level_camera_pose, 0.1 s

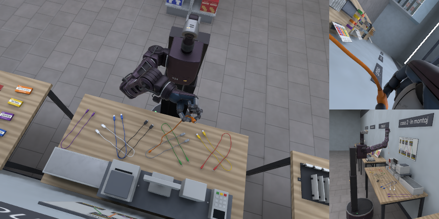R 131 582 237, 28 9 -96, 96 0 28, 3, tips 14 26 91, 16 46 92, 5 38 53, -8 37 47, -18 36 42. Base. Camera 2210, 5 90 43, 100 -6 0
R533646309528509404596500528003t500500500i500500500m500500500r500500500l500500500 B500500500

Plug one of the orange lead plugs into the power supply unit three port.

R534646309528509404596500528000t501513494i503487490 B500501500
